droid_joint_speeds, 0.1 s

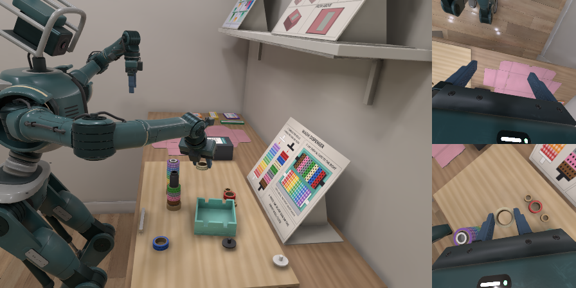R joints 99 47 -103 92 -69 50 -26, 553 -136 136, 25 53 -81, 90 -44 0, 41. L joints 137 78 -98 123 -59 115 -129, 288 331 293, 0 0 -100, 0 100 0, 110. Torso joints 330. Base. Camera 414 -1104 581, 17 92 -36, 99 -16 7

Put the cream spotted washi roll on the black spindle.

[0.19, 0.66, 0.21, 0.53, 0.27, 0.50, -0.48, 0.70, 0.00, 0.00, 0.00, 0.00, 0.00, 0.00, 0.00, 0.00, 0.000, 0.000, 0.000, 0.00]
